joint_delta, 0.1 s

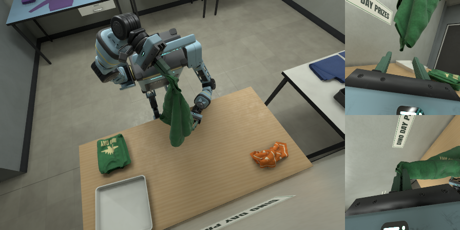R joints 168 11 -74 48 -86 82 91, 557 -47 735, 77 40 -50, -26 -52 -81, 3. L joints 42 27 -37 117 -38 -2 -111, 523 44 199, 68 -66 32, -69 -72 -1, 57. Torso joints 392. Base. Camera 917 -139 1131, -48 11 -87, 34 94 -7

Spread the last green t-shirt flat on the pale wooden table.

R489488531496454520517502 L489433518465470518474500 B500500500
